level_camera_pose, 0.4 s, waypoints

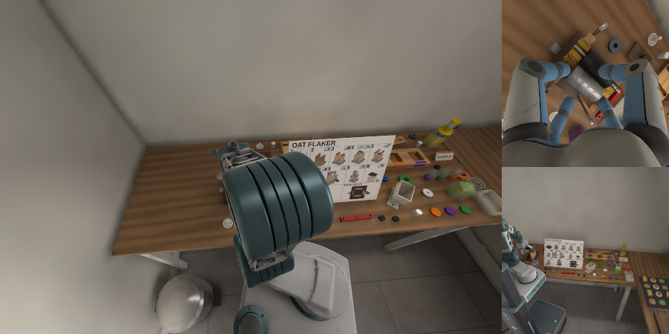R -51 623 382, -4 92 38, 100 0 10, 73, tips 0 -46 157, 42 0 156, 0 46 158, -42 0 156. Base. Head 10 55. Camera 767, 0 82 57, 100 0 0
R487656346496592538600500510073t500500500i500500500m500500500r500500500 B500500500 E500500

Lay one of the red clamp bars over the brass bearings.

R487655345496592539600500510071t500501500i503500501m500499500r497500501
